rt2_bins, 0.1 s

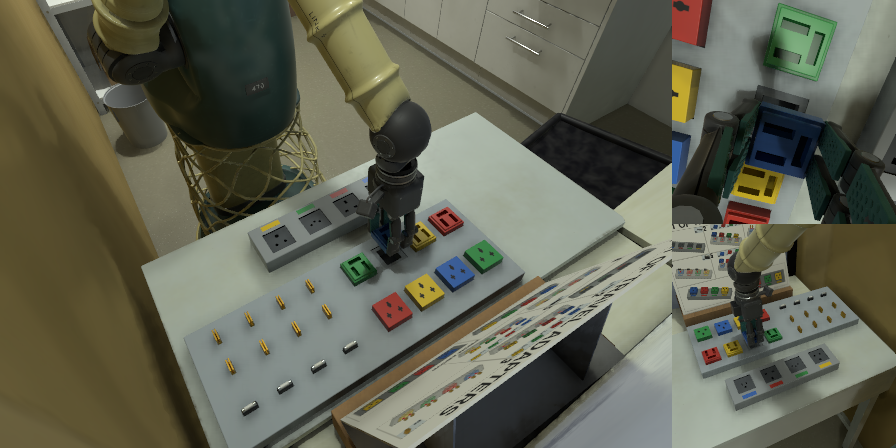R 698 12 87, -1 0 -100, -100 4 1, 50. Camera 1063 -315 705, -55 32 -77, 55 84 -4

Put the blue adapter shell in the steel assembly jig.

0 116 136 131 128 128 128 164
